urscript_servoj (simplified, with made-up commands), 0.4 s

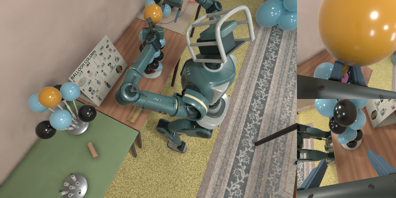R joints 84 73 -51 97 -53 103 -50, 393 -308 342, 0 60 -80, 100 -1 -1, 91. L joints 121 28 -93 118 -118 30 62, 414 -118 418, 45 -84 -31, -88 -47 0, 15. Torso joints 318. Base. Camera 54 639 1144, 21 -41 -89, -89 -46 0
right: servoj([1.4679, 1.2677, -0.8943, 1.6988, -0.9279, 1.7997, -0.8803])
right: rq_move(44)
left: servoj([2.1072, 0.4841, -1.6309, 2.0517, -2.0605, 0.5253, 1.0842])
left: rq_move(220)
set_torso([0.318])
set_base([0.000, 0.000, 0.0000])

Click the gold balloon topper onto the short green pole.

right: servoj([1.4697, 1.2661, -0.8939, 1.6973, -0.9280, 1.8013, -0.8792])
left: servoj([2.0641, 0.4859, -1.6317, 2.0761, -2.1407, 0.5374, 1.1254])
left: rq_move(255)
set_base([0.000, 0.000, 0.0004])
